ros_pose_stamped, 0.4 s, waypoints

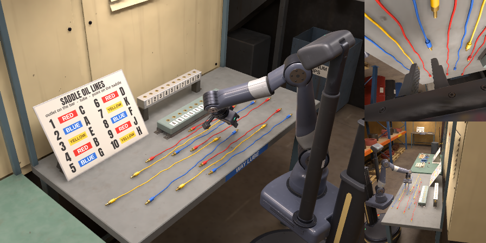R 388 134 941, 14 -64 -76, 98 21 0, 24. Base. Camera -729 1206 1937, 68 -49 -54, -59 -81 0
pose: {position: {x: 0.3881, y: 0.1335, z: 0.9408}, orientation: {x: 0.588, y: 0.731, z: -0.219, w: 0.270}}
gripper: {position: 0.0241}
base: {forward: 0.0000, left: 0.0000, turn_left: 0.000}

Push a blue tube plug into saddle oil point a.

pose: {position: {x: 0.3861, y: 0.1404, z: 0.9162}, orientation: {x: 0.504, y: 0.774, z: -0.212, w: 0.320}}
base: {forward: 0.0005, left: 0.0010, turn_left: 0.000}
